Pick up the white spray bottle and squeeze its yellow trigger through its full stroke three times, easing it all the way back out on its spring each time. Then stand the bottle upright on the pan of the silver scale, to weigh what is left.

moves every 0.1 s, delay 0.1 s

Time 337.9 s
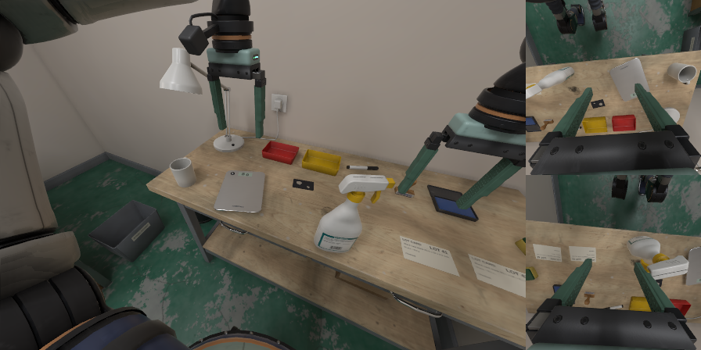C541 R579563305500600499409500541080e608514241 L488546337499600500409500540080e428500302

hold
R503500497500502502500 L503500499500498500500
R508499493500504505500 L507500497499494500500
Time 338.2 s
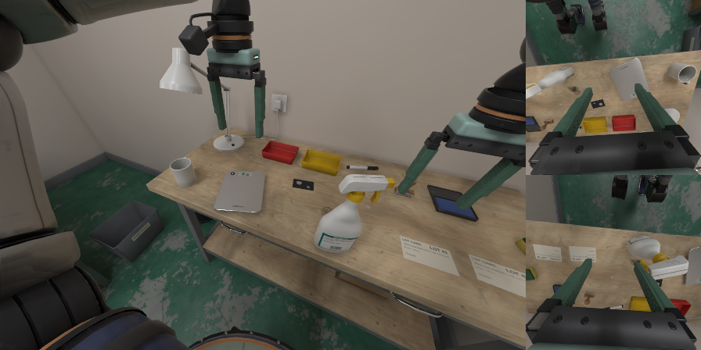C541 R579563305499600499409500541080e609514241 L488546337499600500408500540080e428500302

R511498491500507508500 L513500495498489500500
R510498491499510511500 L518500493497485500500
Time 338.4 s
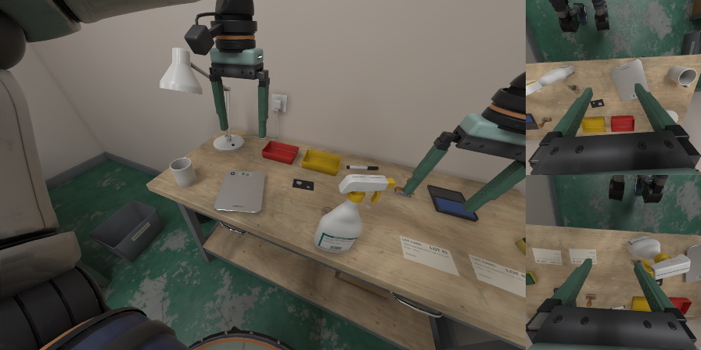C541 R581563303495600499411495545080e610515239 L490546336499600499406500535080e429499302

R508499493499512513500 L521500493497482500500
R506500494499512514500 L522501493497482499500
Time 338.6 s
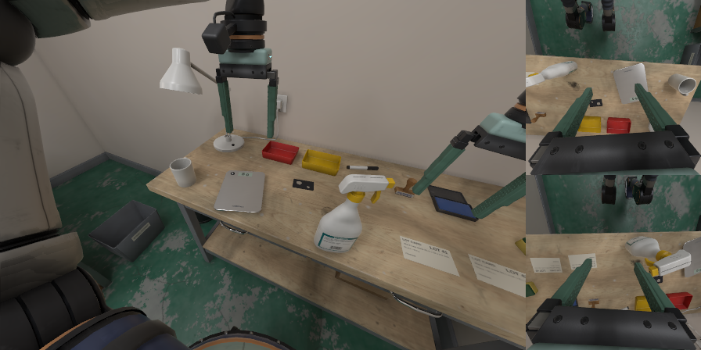C541 R583563301486599499416488552080e613517236 L494546334500600496403500523080e432498302

R505499495500512514500 L522501492497482499500e517494498
R504499495500512514500 L521501492497482500500e517496499
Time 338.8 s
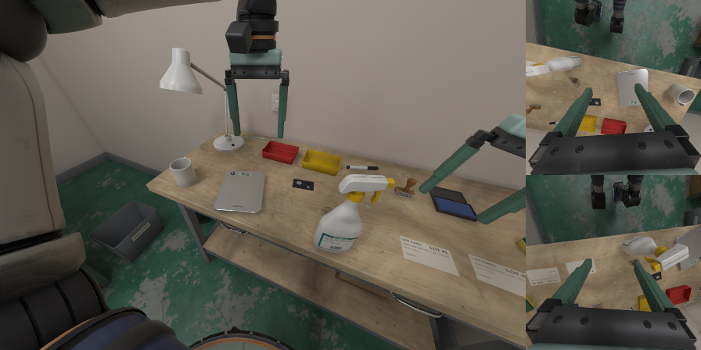C541 R584563300475597501423480560080e616520233 L499546333501600494400501509080e436497302

R503500496499512514500 L521501493497483500500e514501504
R502501498499512514500 L522503493496482499500e514502505
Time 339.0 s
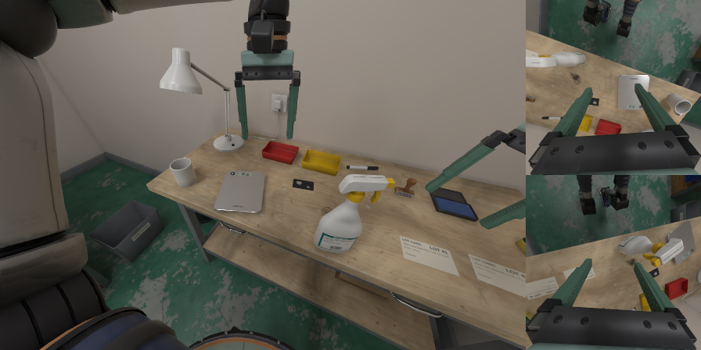C541 R585562299465594504431472567080e619522230 L504546331501600492400501495080e440496302

R501501499499512513500 L521504493496482499500
R500500498499512513500 L521504492497482499500
